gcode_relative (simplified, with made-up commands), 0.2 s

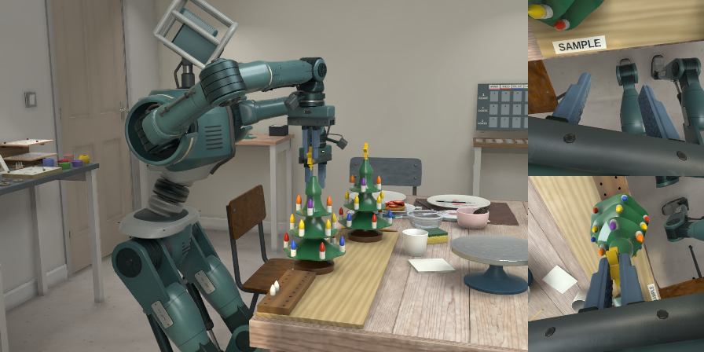R 414 -103 322, 0 0 -100, -99 12 0, 10. L 356 173 184, 0 0 -100, -33 -94 0, 55. Base. Camera 787 -1558 535, -32 93 -18, 95 32 -2

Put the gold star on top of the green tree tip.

T1 G91 G1 X-0.7 Y16.6 Z8.4 A-0.2 B0.0 C5.4 S6.9
